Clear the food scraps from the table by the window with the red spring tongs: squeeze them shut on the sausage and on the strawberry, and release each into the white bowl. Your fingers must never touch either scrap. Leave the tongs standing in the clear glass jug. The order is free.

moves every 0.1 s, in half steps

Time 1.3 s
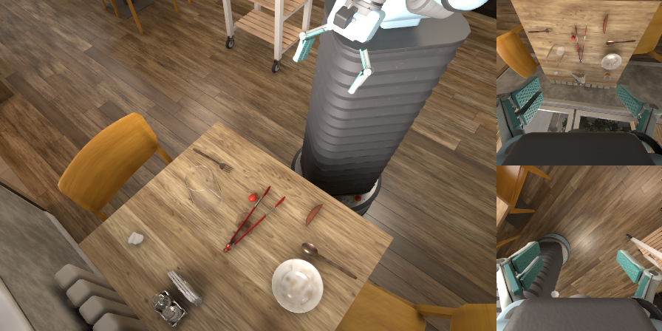C559 R453651552500600500492500600120e509612539 L524612372463590476575514436120e596544358

hold
L498500499
L491498498503496505500
L478498495507492511500
L464498487511486518500
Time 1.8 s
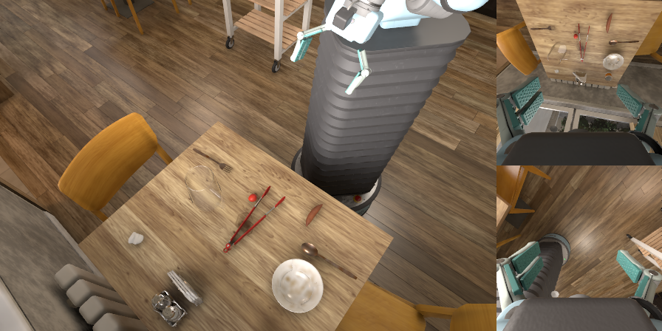C559 R453651552500600500492500600120e509612539 L522612372461589477577518438120e596546356

L450496481519480524500
L437496475524472531500
L428498470530464536500
L422502462537458540500
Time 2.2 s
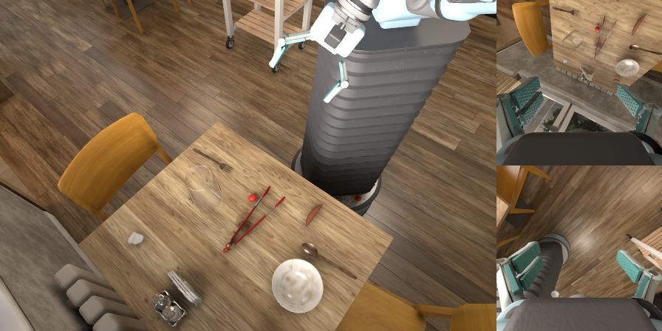C559 R453651552500600500492500600120e509612539 L509611367447583484581544460120e592559347

L418508454541452541500
L418516448547444540500
L420530442554436541500e468636473
L424548438560430541500e463664484
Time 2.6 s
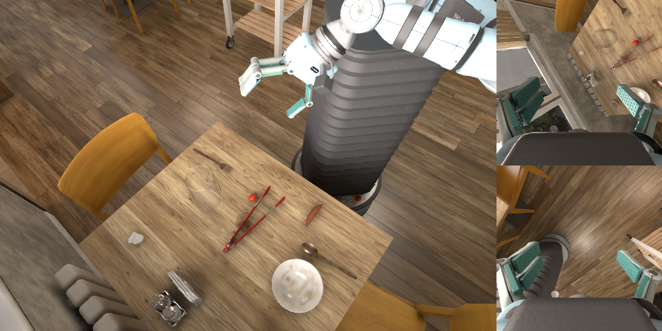C559 R453651552500600500492500600120e509612539 L491615355430570487569571515120e585585339

L433568437564428536500
L443588441565424532500
L455608451564422526500
L469622466561424521500
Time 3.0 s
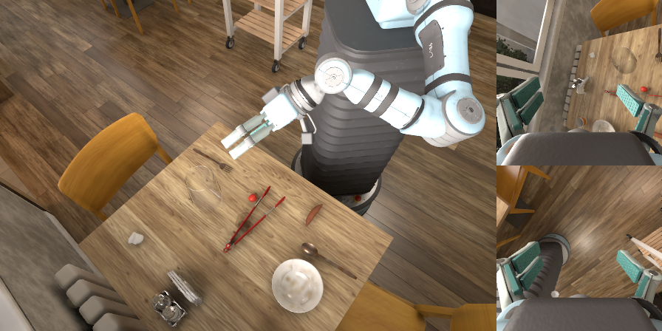C559 R453651552500600500492500600120e509612539 L478634343424562479527559576120e577618343

L481636479559422517500
L494638495555424510500
L507636511549426508500
L517630520541430504500
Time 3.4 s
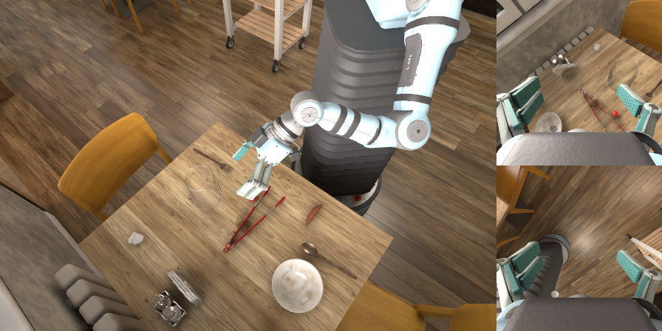C559 R453651552500600500492500600120e509612539 L476664340434567466473521594120e571643359

L526616525535434499500
L531600529528438498500
L531580532521448497500
L528560529514458496500
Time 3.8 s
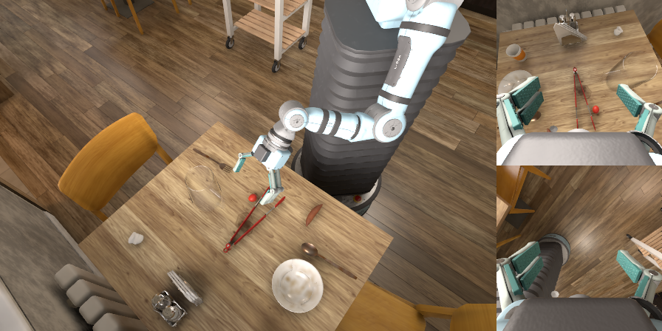C559 R453651552500600500492500600120e509612539 L482686346452576456434502575120e568655375

L520538520508472497500
L511520512504484498500
L505508504
L502502501501500498500
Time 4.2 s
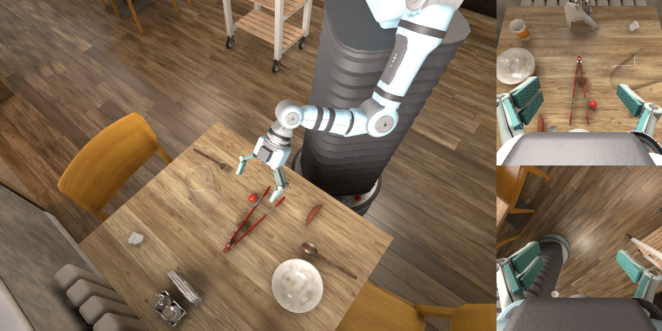C559 R453651552500600500492500600120e509612539 L484691349460578453424500565120e566658381

hold
hold
L500500500
R502510501e500512500 L500510500e500510500
